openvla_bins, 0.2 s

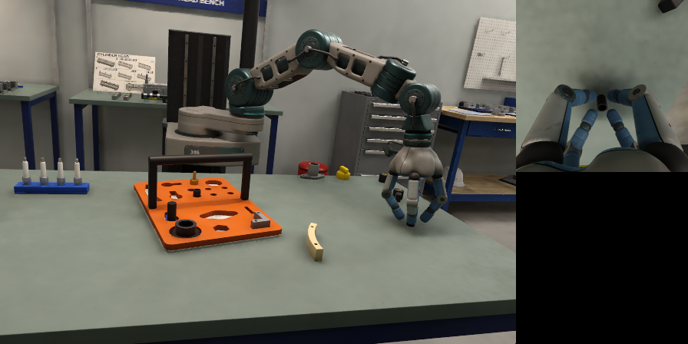R 358 96 894, 2 98 20, 91 7 -41, 33, tips 0 -26 158, 26 0 158, 0 26 157, -25 0 157. Base. Camera 347, 9 -95 -29

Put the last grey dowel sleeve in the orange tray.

128 128 128 128 128 128 35 128 133 128 123 128 128 128 123 128 133 128 128 128 128 128
